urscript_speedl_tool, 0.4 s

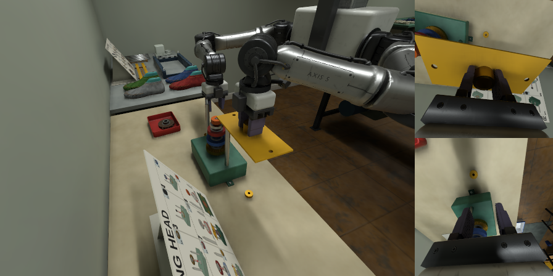R 18 391 749, 0 100 0, 94 0 35, 45. L 100 281 425, 0 100 0, 36 0 -93, 36. Base. Camera 572, -2 60 80, 100 4 0

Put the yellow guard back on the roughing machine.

speedl(in_tool([0.060, -0.027, 0.121, -0.01, 0.00, -1.98]), a=5) # right
rq_move(134) # right
speedl(in_tool([-0.012, -0.220, -0.024, 0.00, 0.00, 0.00]), a=5) # left
rq_move(255) # left
set_base([0.000, 0.000, 0.000])
